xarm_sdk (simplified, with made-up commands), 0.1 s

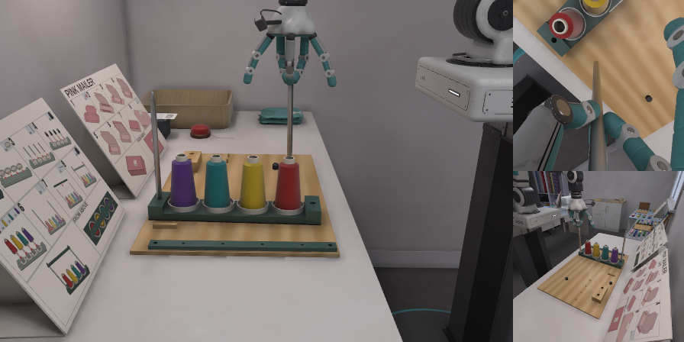R 478 10 298, 0 0 -100, -13 -99 0, 6, tips 0 -11 146, 89 -29 145, 6 8 147, -7 9 146, -89 -29 145. Base. Camera 562 1058 471, -1 -94 -35, -100 1 1
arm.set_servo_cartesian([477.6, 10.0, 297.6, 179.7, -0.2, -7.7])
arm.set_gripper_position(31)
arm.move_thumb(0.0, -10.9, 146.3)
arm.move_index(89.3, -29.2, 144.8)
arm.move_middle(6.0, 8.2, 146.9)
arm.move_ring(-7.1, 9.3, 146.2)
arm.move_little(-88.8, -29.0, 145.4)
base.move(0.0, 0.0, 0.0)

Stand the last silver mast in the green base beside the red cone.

arm.set_servo_cartesian([452.8, 55.7, 299.9, 180.1, 0.1, -7.7])
arm.set_gripper_position(0)
arm.move_thumb(0.0, 9.8, 132.4)
arm.move_index(89.4, -29.2, 144.7)
arm.move_middle(-5.3, -8.6, 133.9)
arm.move_ring(3.8, -5.5, 134.3)
arm.move_little(-88.6, -29.0, 145.5)
base.move(-0.1, 0.1, 0.0)
